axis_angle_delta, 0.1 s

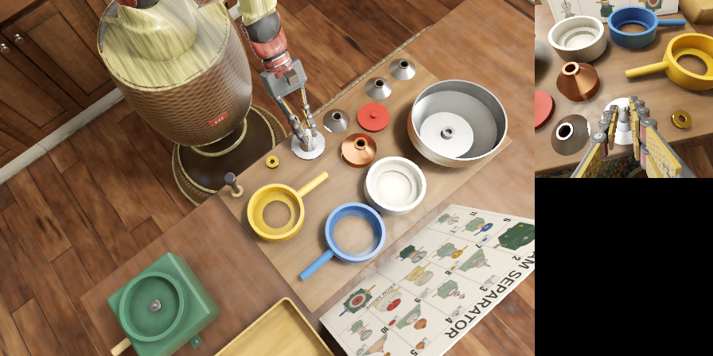R 405 144 73, 67 -5 -75, -6 -100 0, 17. Camera 764 -96 939, -34 10 -94, 54 83 -11

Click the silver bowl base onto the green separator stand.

position: 0.1 0.0 0.8; rotation: -0.97 0.14 -0.19 0.2; gripper: 0.0
